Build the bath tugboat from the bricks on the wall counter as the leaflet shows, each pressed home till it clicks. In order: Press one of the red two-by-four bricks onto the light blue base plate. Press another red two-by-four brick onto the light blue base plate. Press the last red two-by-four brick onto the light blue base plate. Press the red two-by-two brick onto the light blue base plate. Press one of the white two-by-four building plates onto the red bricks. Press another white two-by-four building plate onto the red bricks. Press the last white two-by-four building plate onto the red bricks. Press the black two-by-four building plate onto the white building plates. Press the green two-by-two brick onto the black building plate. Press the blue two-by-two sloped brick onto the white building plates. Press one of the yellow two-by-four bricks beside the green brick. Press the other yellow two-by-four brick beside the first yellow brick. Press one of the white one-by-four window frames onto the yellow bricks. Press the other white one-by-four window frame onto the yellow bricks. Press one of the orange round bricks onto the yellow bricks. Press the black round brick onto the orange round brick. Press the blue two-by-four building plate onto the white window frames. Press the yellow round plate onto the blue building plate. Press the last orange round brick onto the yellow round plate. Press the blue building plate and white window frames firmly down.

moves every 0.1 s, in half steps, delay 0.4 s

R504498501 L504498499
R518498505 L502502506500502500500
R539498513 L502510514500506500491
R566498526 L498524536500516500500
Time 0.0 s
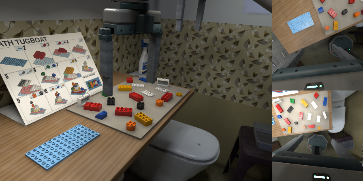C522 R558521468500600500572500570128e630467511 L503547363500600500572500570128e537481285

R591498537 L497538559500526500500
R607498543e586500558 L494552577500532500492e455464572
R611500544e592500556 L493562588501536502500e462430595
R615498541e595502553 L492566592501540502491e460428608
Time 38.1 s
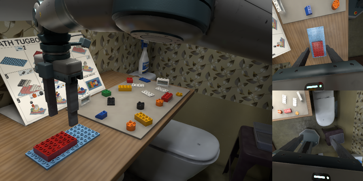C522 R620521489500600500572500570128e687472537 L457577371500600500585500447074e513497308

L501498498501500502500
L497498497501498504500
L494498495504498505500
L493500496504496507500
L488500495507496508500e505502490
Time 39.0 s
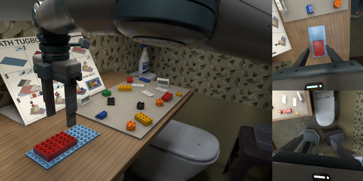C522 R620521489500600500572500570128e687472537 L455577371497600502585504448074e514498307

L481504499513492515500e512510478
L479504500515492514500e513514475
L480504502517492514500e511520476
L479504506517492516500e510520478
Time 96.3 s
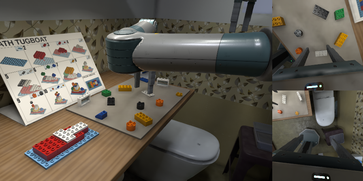C522 R620521489500600500572500570128e687471537 L516588463500600500437500577079e501528380

hold
hold
hold
hold
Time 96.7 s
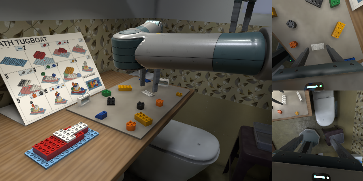C522 R620521490500600500572500570128e687471537 L521589470500600500439500579079e503529387

hold
hold
L501500498
L501500496
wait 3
L500514500
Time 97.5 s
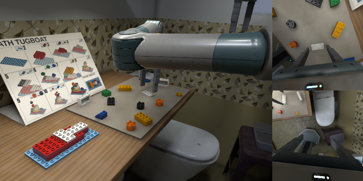C522 R620521489500600500572500570128e687472537 L521589470500600500439499579079e502529387

L500530500
L500538500
L501532498
L502518499500500500500
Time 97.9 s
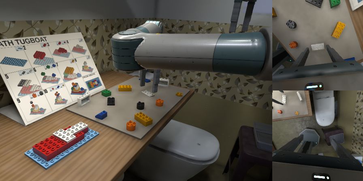C522 R620521489500600500572500570128e687472537 L521589470500600500439499579079e502529387

hold
hold
hold
L501498498500500500460
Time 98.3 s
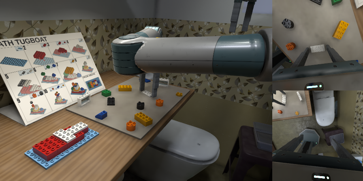C522 R620521489500600500572500570128e687472537 L521595470500600500439500579079e503532387

L501498498500500500460
L501498498500500500460
L501500498500500500490
L501486498500500500490
L499462496500500500490
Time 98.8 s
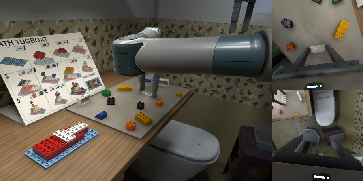C522 R620521489500600500572500570128e687472537 L521596470500600500439500579077e503532387

L488448481500498500500
L472452454500496500500
L452468425500492500500e482478426
L437482402500490500500
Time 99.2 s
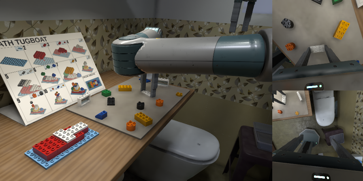C522 R620521489500600500572500570128e687472537 L521595470500600500439500579063e503532387

L429490390500490500500
L428494384499490498500
L426494385498488499500
L426494385498488501500
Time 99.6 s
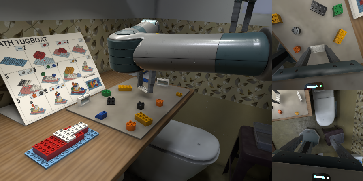C522 R620521490500600500572500570128e687471537 L515588462500600500437500577063e501528380

L427494384498488501500
L427494384500490500500
L427494384500490500500
L426494385500490500500
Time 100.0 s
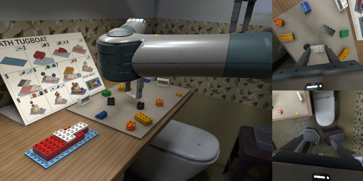C522 R620521489500600500572500570128e687471537 L502587442500600500432500573063e498527359

L426492386498488501500e520484408
L426492386498488501500
L428492386499488502500
L428494386499488502500
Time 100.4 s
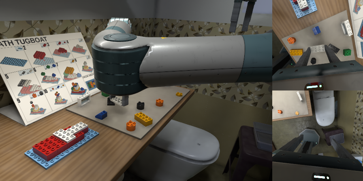C522 R620521489500600500572500570128e687471537 L489586422501600501427500569063e500526339

L428494386501490502500
L428494386500490500500
L428494386500488500500
L428492386498488501500
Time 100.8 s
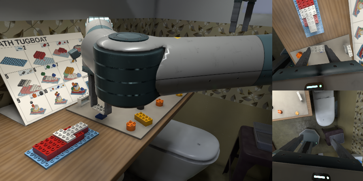C522 R620521489500600500572500570128e687472537 L476585402500600500422500563063e504523323

L432494393499490502500
L440496405499492502500
L456504432499494502500
L475516459
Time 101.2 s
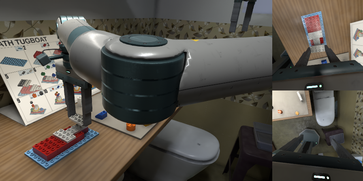C522 R620521489500600500572500570128e687471537 L463585382501600501418500558063e509523311

L491520484
hold
hold
hold
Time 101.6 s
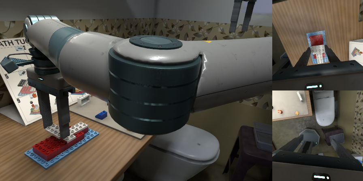C522 R620521489500600500572500570128e687472537 L452585366500600500416500554063e512522305

L504498499500498500500
hold
hold
hold
hold
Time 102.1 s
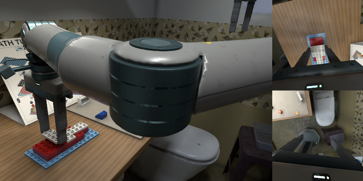C522 R620521489500600500572500570128e687472537 L451588365500600500416500554063e512523305

hold
L505496503
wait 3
L502496501
hold
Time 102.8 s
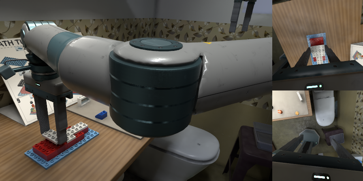C522 R620521489500600500572500570128e687472537 L452588365500600500415500553063e512523305

hold
L502498499
L501500498
L502506499
L504514499
L504514501
L504510499
L502506499
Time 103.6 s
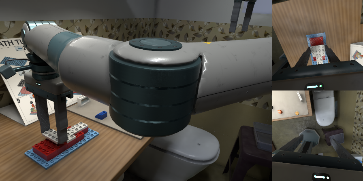C522 R620521489500600500572500570128e687472537 L452588365500600500415500553063e512523305

L502506499
L502512501
L502518501
L502526501
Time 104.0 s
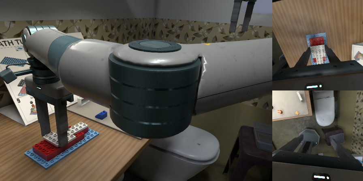C522 R620521489500600500572500570128e687472537 L452590365500600500415500553063e512523305

L502532501
hold
hold
hold
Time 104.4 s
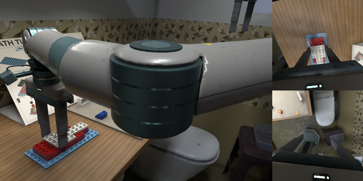C522 R620521489500600500572500570128e687472537 L452591365500600500415500553063e512523305

hold
L502512499
L502500499
L502498501
L504496501
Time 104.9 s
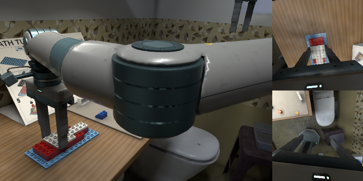C522 R620521489500600500572500570128e687472537 L452592365499600500415499553063e512524305

hold
hold
hold
hold
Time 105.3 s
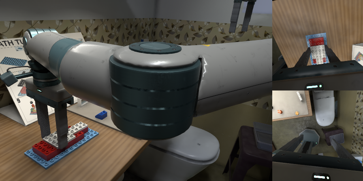C522 R620521489500600500572500570128e687472537 L451592365499600500415499553063e512524305

L502498499
L502498499500500500511
hold
hold
hold
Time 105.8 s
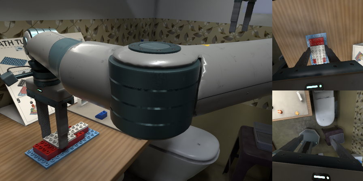C522 R620521489500600500572500570128e687472537 L452592365500600500415500553063e512524305

L502490501
L502476501
L505464509500504500500
L511458524500508500500e491488513
L522464552500516500500
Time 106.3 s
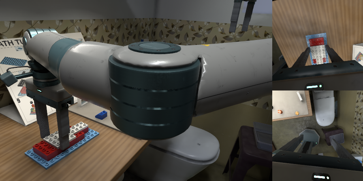C522 R620521489500600500572500570128e687472537 L452592365500600500415500553074e512524305

L533480582500526500500
L542494604500534500503
L545500616500538500500
L546502620500538500500
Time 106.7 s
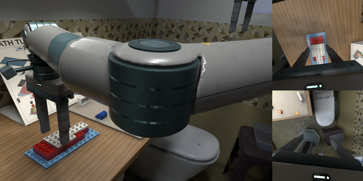C522 R620521489500600500572500570128e687472537 L452587367500600500416500554074e512523306

L546502620500538500500
L548502619500538500500
L548502619502538499500e472504588
L548502619502538499500
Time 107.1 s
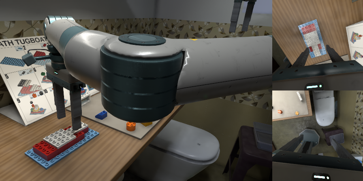C522 R620521489500600500572500570128e687472537 L458585383500600500427500569077e508523314

L546500620502538499500
L546502620500538500503
L546502620500538500500
L545502616500536500500
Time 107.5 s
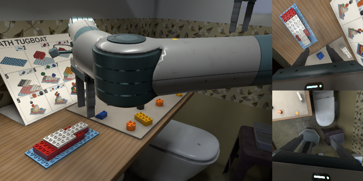C522 R620521489500600500572500570128e687471537 L466586404500600499445501584077e503524327

L543502608501536502500
L537504589502530501500
L527508561502520501500
L517508535502512499500
